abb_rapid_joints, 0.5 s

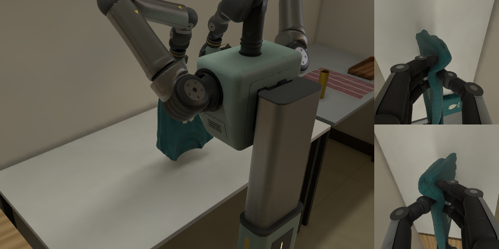R joints 144 38 -118 138 -67 19 8, 420 -167 406, 25 -1 -97, -97 3 -25, 4, tips 0 -7 142, 23 7 145, 0 14 147, -23 8 145. L joints 133 15 -104 125 -68 19 19, 420 16 403, 25 0 -97, 97 -3 25, 4, tips 0 8 142, 23 -7 145, 0 -14 147, -23 -8 145. Torso joints 843. Base. Camera -691 890 1064, 65 -56 -51, -64 -76 2
T_ROB_R: MoveAbsJ [143.9,37.7,-118.5,137.9,-66.5,18.5,8.1], vmax, fine, tool0;
T_ROB_R: g_MoveTo 3.7;
T_ROB_R: Set_thumb [0.0,-7.3,142.2];
T_ROB_R: Set_index [23.0,7.1,144.7];
T_ROB_R: Set_middle [0.0,14.1,146.9];
T_ROB_R: Set_ring [-23.0,7.6,144.6];
T_ROB_L: MoveAbsJ [133.1,14.6,-104.2,125.0,-68.2,18.6,18.7], vmax, fine, tool0;
T_ROB_L: g_MoveTo 3.6;
T_ROB_L: Set_thumb [0.0,7.7,142.3];
T_ROB_L: Set_index [23.0,-6.6,144.8];
T_ROB_L: Set_middle [0.0,-13.6,147.3];
T_ROB_L: Set_ring [-23.0,-7.6,145.2];
Set_torso [843.2];
Set_base [0.0,0.0,0.0];

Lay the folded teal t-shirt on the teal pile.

T_ROB_R: MoveAbsJ [146.4,46.9,-120.8,140.8,-68.8,20.1,-5.8], vmax, fine, tool0;
T_ROB_R: g_MoveTo 0.0;
T_ROB_R: Set_thumb [0.0,3.9,136.3];
T_ROB_R: Set_index [23.0,3.4,143.1];
T_ROB_R: Set_middle [0.0,3.3,142.9];
T_ROB_R: Set_ring [-23.0,3.2,142.9];
T_ROB_L: MoveAbsJ [132.7,7.2,-99.3,123.5,-69.7,22.7,33.2], vmax, fine, tool0;
T_ROB_L: g_MoveTo 0.0;
T_ROB_L: Set_thumb [0.0,-3.7,136.7];
T_ROB_L: Set_index [23.0,-2.6,143.0];
T_ROB_L: Set_middle [0.0,-1.8,143.1];
T_ROB_L: Set_ring [-23.0,-2.9,142.8];
